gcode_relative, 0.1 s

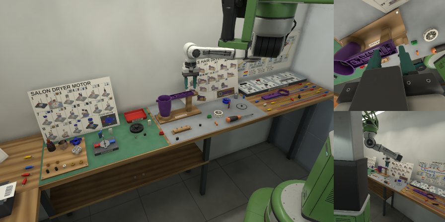R 722 -171 184, -6 10 -99, -81 -59 -1, 42. Base. Camera 263 938 793, 41 -73 -55, -88 -48 -3

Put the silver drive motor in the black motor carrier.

G91 G1 X-14.1 Y-18.8 Z-2.9 A-0.3 B-0.2 C0.0 S42.0
